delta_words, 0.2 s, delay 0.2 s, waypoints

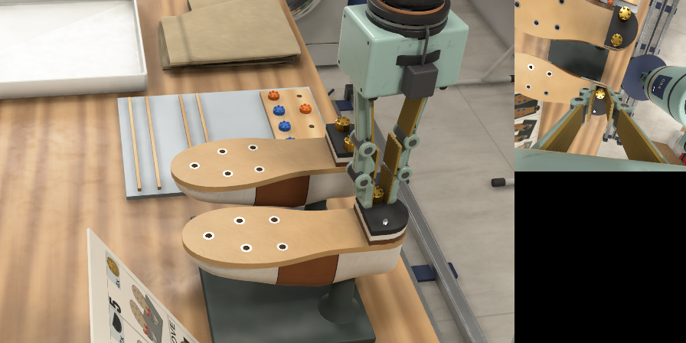R 185 664 826, 0 100 0, 95 0 32, 21. Base. Camera 1737, 3 62 79, 100 -5 0

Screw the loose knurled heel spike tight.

R up 2 tipaway 0 open 12 B500501500
